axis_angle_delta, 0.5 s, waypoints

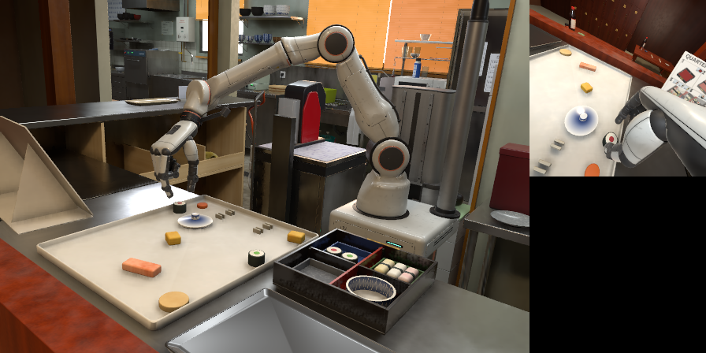R 512 -409 1007, 1 18 -98, 100 -7 0, 29, tips 21 31 177, 22 102 179, 9 61 105, -14 57 94, -30 56 84. Base. Camera 1295 524 1407, -75 -60 -28, -64 77 5

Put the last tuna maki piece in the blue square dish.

position: 0.2 -1.8 -0.2; rotation: 0.40 -0.02 0.92 0.7; gripper: 2.9; thumb: 0.0 0.0 0.0; index: 0.0 0.0 0.0; middle: 0.0 0.0 0.0; ring: 0.0 0.0 -0.1; little: 0.0 0.0 0.0
base: 0.0 0.0 0.0
